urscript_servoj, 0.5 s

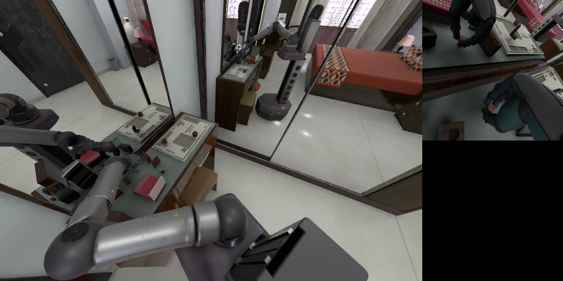R joints -66 75 -64 88 61 30 18, 617 201 48, 0 0 -100, 92 -40 0, 9, tips 15 32 124, 24 55 126, 6 57 125, -10 40 64, -21 39 57. Torso joints 670. Base. Head -38 48. Camera 5 108 775, 53 -41 -75, -61 -79 0
servoj([-1.1556, 1.3039, -1.1217, 1.5299, 1.0569, 0.5220, 0.3095])
rq_move(230)
set_thumb([0.015, 0.032, 0.124])
set_index([0.024, 0.055, 0.126])
set_middle([0.006, 0.057, 0.125])
set_ring([-0.010, 0.040, 0.064])
set_little([-0.021, 0.039, 0.057])
set_torso([0.670])
set_base([0.000, 0.000, 0.0000])
set_head([-0.6567, 0.8430])

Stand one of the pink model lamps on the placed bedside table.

servoj([-1.1672, 1.2719, -1.1463, 1.5392, 1.0304, 0.5491, 0.3120])
rq_move(255)
set_thumb([0.016, 0.042, 0.122])
set_index([0.023, 0.050, 0.124])
set_middle([0.006, 0.053, 0.123])
set_ring([-0.010, 0.040, 0.058])
set_little([-0.021, 0.040, 0.054])
set_base([0.000, 0.000, 0.0002])
set_head([-0.6550, 0.8427])
